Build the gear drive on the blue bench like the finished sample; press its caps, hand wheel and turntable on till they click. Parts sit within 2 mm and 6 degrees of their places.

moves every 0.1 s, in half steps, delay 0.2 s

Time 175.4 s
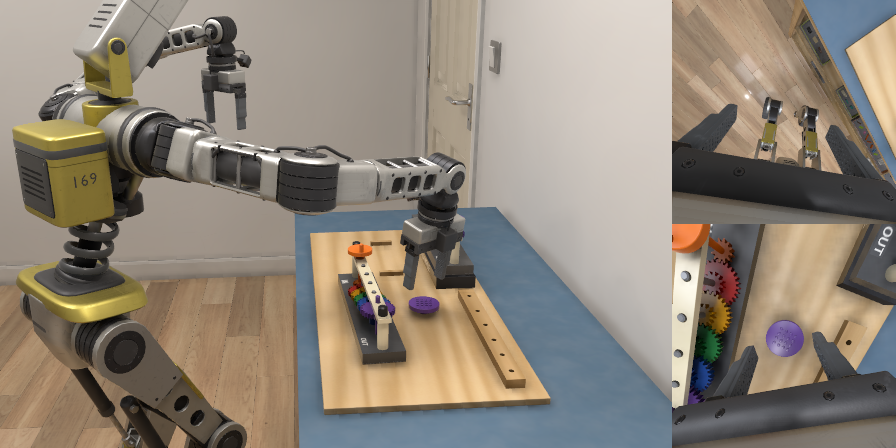C519 R542630555489598514580500560069e492566503 L436578671500600500570500429110e372539699

hold
R500502500
R500516497
R498532496
R498542496
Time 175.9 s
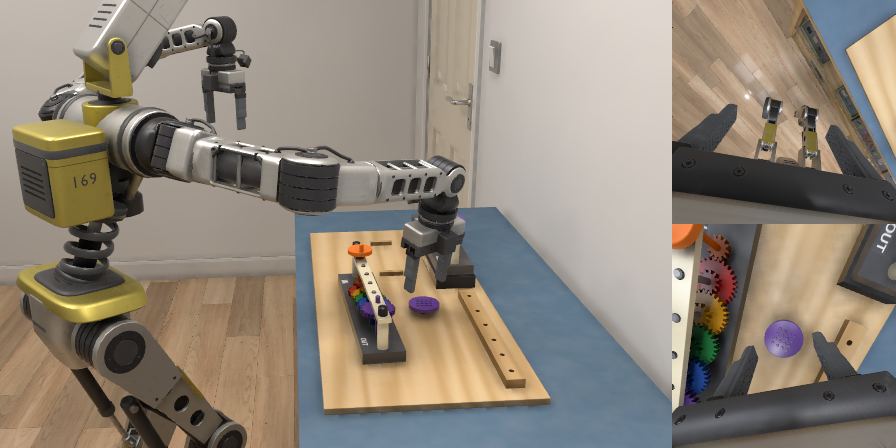C519 R542632555490598514580500560069e492566503 L436578671500600500570500429110e372539699

R498546499
R500536500
R500522500
R500510500
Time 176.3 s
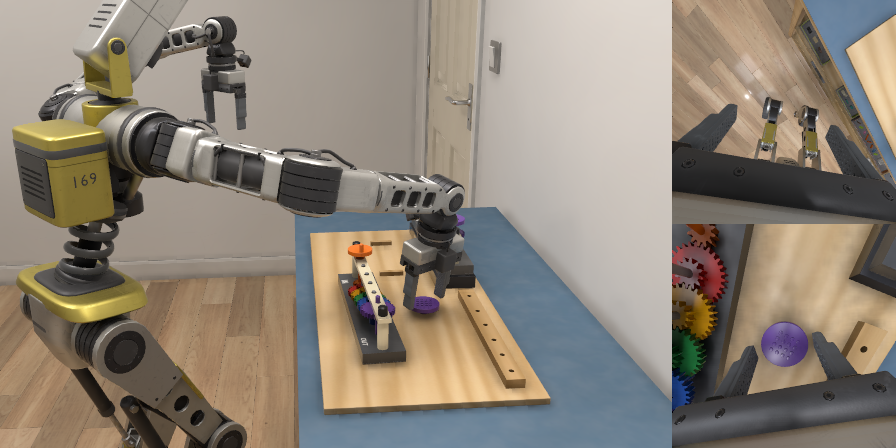C519 R542640555490598514580500560069e492567504 L436578671500600500570500429110e372539699

hold
hold
R500500500500500500460
R500500500500500500460
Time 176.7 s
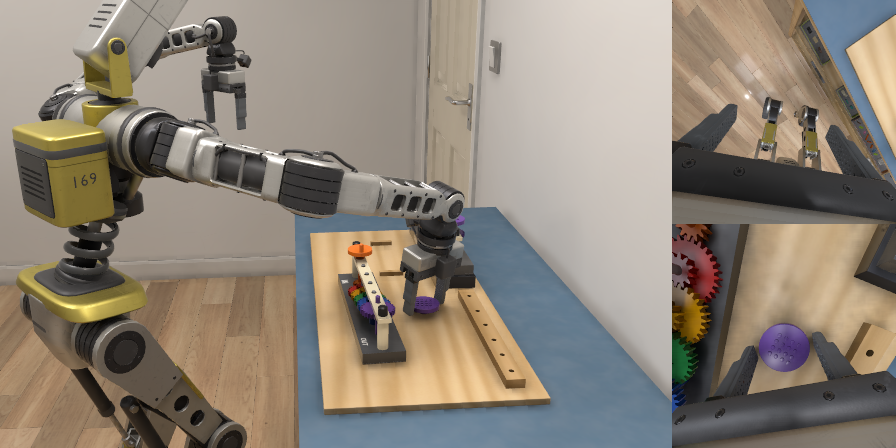C519 R542642555490598514580500560069e493567504 L436578671500600500570500429110e372539699

R500500500500500500490
R500500500500500500490
R500500500500500500490
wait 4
R500486500
R497470498
R491452488500498500500
